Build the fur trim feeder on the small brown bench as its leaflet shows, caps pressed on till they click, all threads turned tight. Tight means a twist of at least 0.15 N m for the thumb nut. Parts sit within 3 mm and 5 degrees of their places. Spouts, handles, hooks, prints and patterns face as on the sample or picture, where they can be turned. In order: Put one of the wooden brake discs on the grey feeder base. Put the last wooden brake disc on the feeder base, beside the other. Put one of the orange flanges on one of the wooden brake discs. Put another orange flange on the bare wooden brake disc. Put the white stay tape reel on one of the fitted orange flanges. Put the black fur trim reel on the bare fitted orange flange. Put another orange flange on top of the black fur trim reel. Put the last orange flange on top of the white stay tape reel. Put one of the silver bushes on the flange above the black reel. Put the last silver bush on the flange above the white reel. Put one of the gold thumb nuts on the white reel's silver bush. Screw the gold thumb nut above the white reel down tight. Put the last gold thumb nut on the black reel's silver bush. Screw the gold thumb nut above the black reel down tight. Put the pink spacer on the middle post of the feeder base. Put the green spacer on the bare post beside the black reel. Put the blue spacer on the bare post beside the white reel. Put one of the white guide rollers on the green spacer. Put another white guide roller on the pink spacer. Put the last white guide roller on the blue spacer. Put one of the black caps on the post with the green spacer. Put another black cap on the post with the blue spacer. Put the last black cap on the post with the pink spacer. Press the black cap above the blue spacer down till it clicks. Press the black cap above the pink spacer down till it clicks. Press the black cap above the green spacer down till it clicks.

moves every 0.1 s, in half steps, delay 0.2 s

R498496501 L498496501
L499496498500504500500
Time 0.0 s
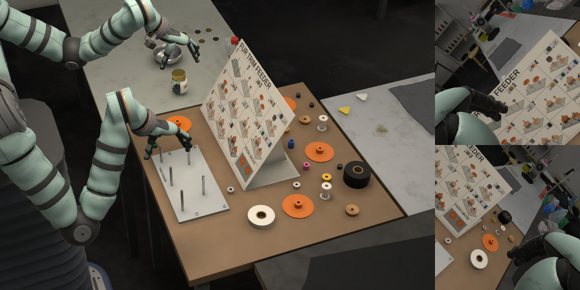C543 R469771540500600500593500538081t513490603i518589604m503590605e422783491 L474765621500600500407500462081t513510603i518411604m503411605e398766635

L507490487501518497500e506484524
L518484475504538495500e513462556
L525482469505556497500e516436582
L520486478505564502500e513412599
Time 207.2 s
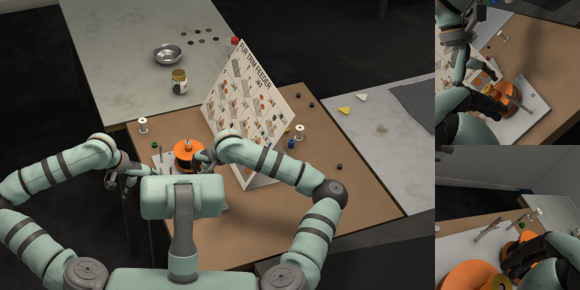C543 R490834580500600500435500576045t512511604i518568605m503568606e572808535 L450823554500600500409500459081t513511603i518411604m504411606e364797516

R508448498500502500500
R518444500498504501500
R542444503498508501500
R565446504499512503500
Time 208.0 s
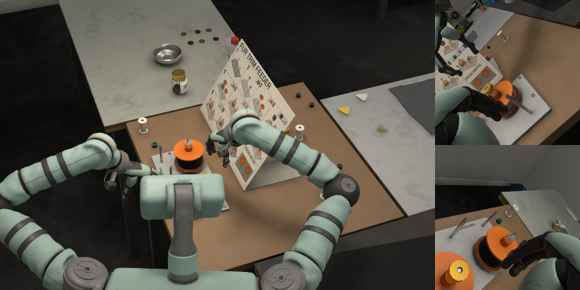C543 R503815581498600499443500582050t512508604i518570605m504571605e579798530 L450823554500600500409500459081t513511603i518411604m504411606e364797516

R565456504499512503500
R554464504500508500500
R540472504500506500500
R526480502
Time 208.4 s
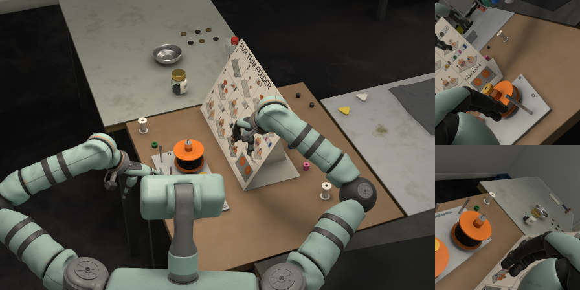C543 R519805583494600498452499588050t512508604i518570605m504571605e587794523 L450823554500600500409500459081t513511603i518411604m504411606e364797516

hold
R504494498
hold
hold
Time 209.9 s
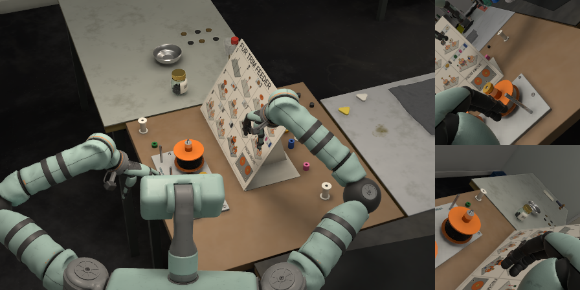C543 R524801584494600498453499588050t512508604i518570605m504571605e588792522 L449823554500600500410500457081t513511603i518411604m504411606e364797516

B515488559
B516487563
B516488562
B514489555
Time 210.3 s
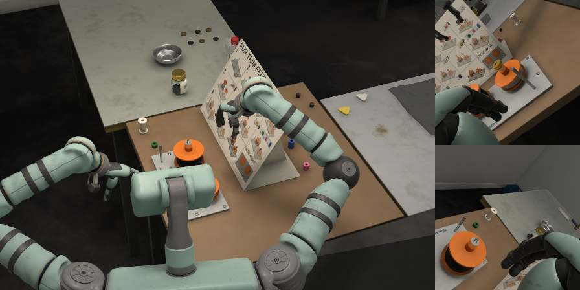C543 R504802595495600497440500580050t512508604i518570605m504571605e578792541 L434823554500600500417500444081t513511603i518411604m504411606e357798504

B510491543
B506495527
hold
hold
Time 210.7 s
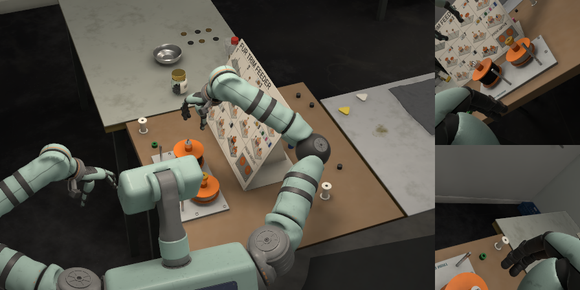C543 R482802602495600496429500570050t512508604i518570605m504571605e563792561 L420823551500600500427500432081t513511603i518411604m504411606e351797488

hold
hold
hold
hold
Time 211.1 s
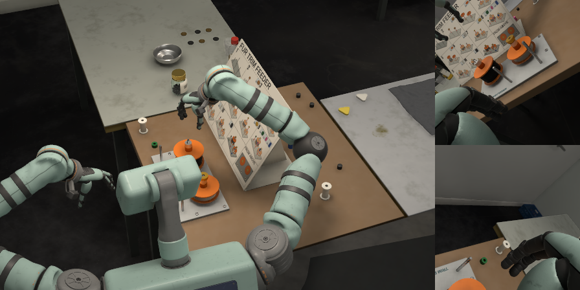C543 R481801602495600496428499570050t512508604i518570605m504571605e561792563 L419823550500600500427500432081t513511603i518411604m504411606e350797487

hold
R520490503500502500500
R541482514500504500500
R565474525498506501500
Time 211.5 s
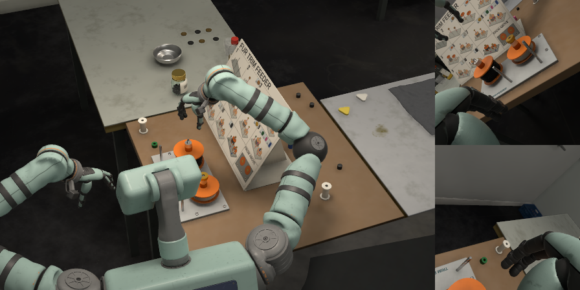C543 R482801602495600496428499570050t512508604i518570605m504571605e561792563 L419823550500600500427500432081t513511603i518411604m504411606e350797487

R584468531499508503500
R595464534499510503500
R597464535498512501500
R595464536498512501500
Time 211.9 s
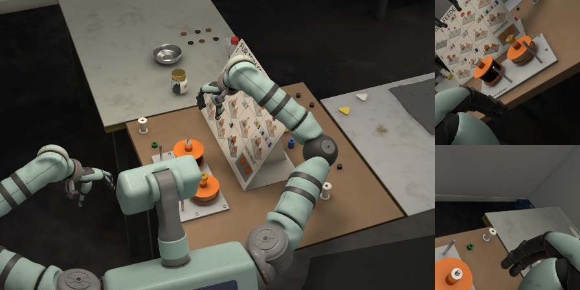C543 R500795610493600495433499574050t512508604i518570605m504571605e569791559 L419823550500600500427500432081t513511603i518411604m504411606e350797487

R595464536499514503500
R596464538499516503500
R596466538497518504500
R596468538497520504500
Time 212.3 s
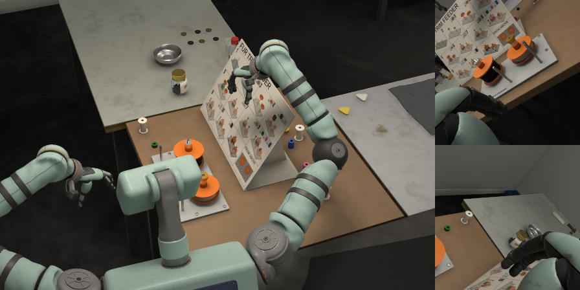C543 R521788618490599494441499581050t512508604i518570605m504571605e573789555 L419823550500600500427500432081t513511603i518411604m504411606e350797487

R597472539499520503500
R596482545498518501500
R589500550498518501500
R572530552498516501500
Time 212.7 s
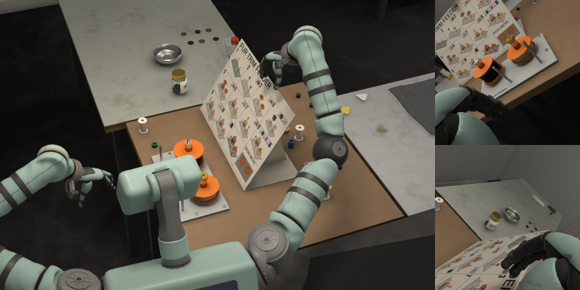C543 R540783626487599494452499587050t512508604i518570605m504571605e572787555 L419823550500600500427500432081t513511603i518411604m504411606e350797487

R554558555499516503500
R532578553501516502500
R516590548500514500500
R507596544500512500500
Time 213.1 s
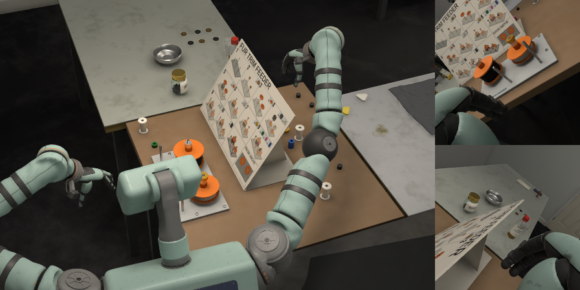C543 R555791639483598493462500593050t512508604i518570605m504571605e566786558 L419823551500600500427500432081t513511603i518411604m504411606e350797487

R502598539501510502500
R500598534499510503500
R499600528499510503500
R499602516501506502500e514550502
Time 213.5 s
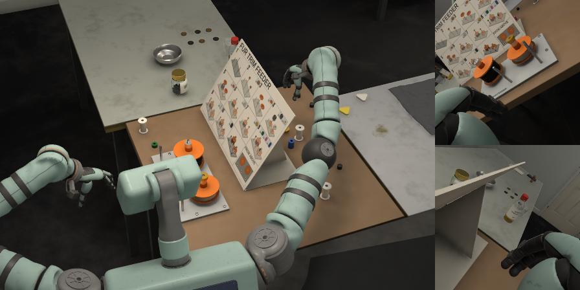C543 R556813649481598494470500595050t512508604i518570605m504571605e567796562 L419823551500600500427500432081t513511603i518411604m504411606e350797487

R501600506501504502500
R500586500
R498572496
R497552495
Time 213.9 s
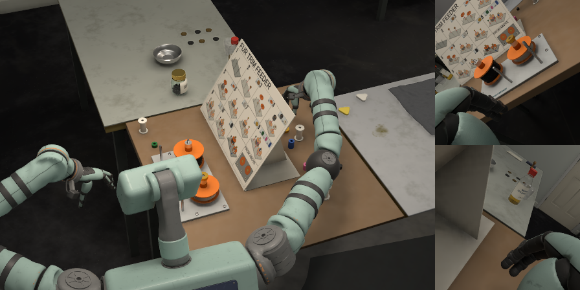C543 R556838653479598495474500597050t512508604i518570605m504571605e572809561 L420823550500600500427500432081t513511603i518411604m504411606e350797487

R497532495
R500512496
hold
R498496496
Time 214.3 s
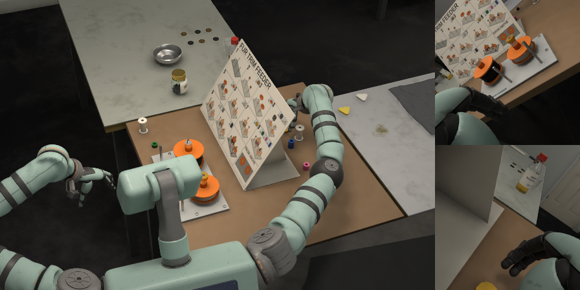C543 R556847653479598495474500597050t512508604i518570605m504571605e574813560 L419823551500600500427500432081t513511603i518411604m504411606e350797487

hold
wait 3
R499494494
hold
hold
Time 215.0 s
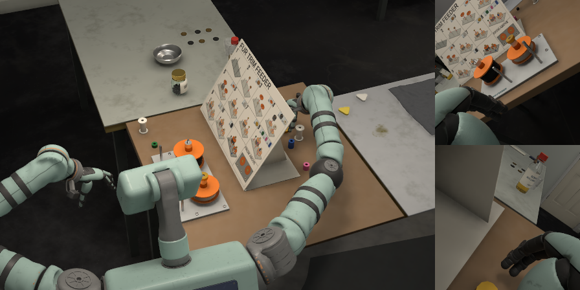C543 R556847653479598495474500597050t512508604i518570605m504571605e573813560 L419823551500600500427500432081t513511603i518411604m504411606e350797487

hold
R495506496t501506500i500495500m500495500
R493516495t501512500i500489500m500489500
R495520494t500513500i500488500m500488500
R495518496t500511500i500488500m500488500
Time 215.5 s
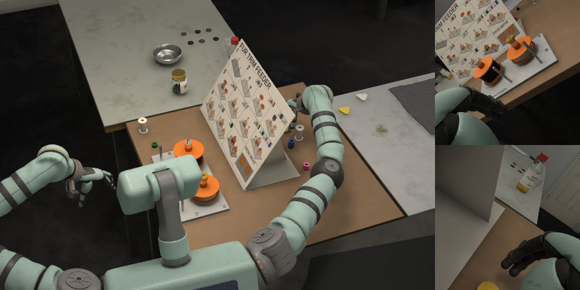C543 R556848652479598495474500597049t512509604i518569606m504570605e574814560 L419823551500600500427500432081t513511603i518411604m504411606e350797487

R497514495t500509500i500494500m500490500
R498506496t500497500i500496500m500495500
Rt500502499i500497499m500500499
Rt500510497i499493498m500500499
